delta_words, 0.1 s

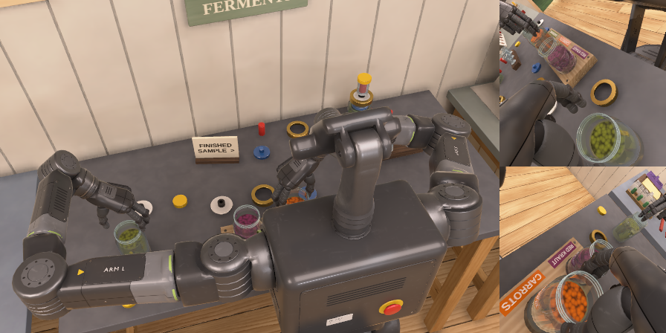R 70 980 753, 0 100 0, -88 0 -47, 59, tips 17 11 125, 24 85 125, 6 84 125, -10 43 56, -22 42 51. L -365 984 691, 0 100 0, -100 0 3, 80, tips 15 1 125, 24 -94 125, 6 -94 125, -10 -40 66, -21 -39 60. Base. Camera 1134, -4 75 66, 100 5 0

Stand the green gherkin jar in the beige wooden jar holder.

R up 2 close 15t500533493i497482498m500484497r500500500l501499500 L down 2 open 1t500500500i501500500m500500500l499500499 B500500500
